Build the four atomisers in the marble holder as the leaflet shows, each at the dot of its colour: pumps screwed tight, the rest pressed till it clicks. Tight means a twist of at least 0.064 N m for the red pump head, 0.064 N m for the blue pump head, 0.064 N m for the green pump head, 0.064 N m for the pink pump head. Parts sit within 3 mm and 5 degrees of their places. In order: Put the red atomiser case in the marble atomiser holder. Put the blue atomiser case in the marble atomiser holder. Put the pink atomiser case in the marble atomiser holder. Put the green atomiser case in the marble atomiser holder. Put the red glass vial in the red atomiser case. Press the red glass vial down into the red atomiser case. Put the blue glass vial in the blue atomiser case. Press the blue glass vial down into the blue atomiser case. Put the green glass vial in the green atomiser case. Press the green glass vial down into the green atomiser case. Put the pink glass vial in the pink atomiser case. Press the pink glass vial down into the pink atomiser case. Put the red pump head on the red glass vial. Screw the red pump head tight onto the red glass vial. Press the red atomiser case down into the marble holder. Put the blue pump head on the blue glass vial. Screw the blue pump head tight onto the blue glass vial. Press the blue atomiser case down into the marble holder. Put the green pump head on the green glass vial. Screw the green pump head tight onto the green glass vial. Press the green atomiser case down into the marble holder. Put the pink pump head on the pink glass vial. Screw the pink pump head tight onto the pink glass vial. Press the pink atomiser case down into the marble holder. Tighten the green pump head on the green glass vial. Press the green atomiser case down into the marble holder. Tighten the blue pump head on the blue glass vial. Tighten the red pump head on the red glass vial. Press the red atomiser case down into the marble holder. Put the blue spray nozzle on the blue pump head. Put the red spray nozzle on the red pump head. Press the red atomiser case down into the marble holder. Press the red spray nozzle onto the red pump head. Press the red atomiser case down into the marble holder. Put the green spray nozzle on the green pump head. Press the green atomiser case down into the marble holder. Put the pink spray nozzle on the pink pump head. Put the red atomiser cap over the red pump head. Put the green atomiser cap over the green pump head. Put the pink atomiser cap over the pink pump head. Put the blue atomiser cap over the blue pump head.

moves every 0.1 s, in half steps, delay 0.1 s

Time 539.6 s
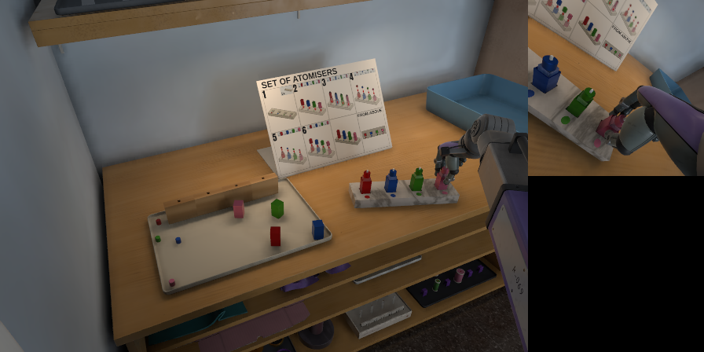C534 R614649458503600503497497600022t515529622i524566623m507566623r492528564l483531555e611601405

Rt500494500i500505500m500506500r500500502l500500502
Rt500493500i500507500m500506500r500500505l500500504
Rr499502509l500500507
Ri500502500l500501510
Rr499502507l500501509
Rr500501503l499501507
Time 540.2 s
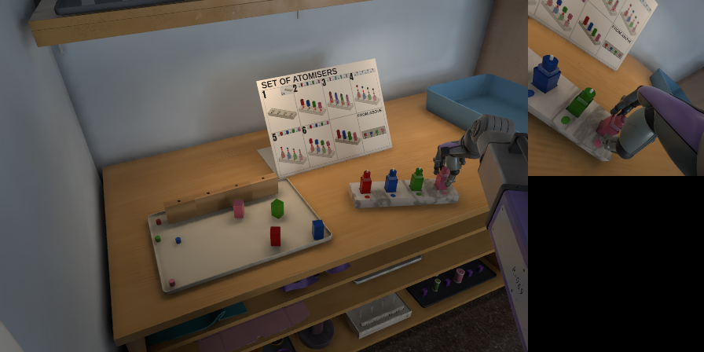C534 R614649458503600503497497600037t515522622i524573623m507573623r492530574l483532565e611601405

R499484498r500501503
R499462498
R494436498500498500500t500501500
R492418500499494502500l500500501
R473428500498484501500
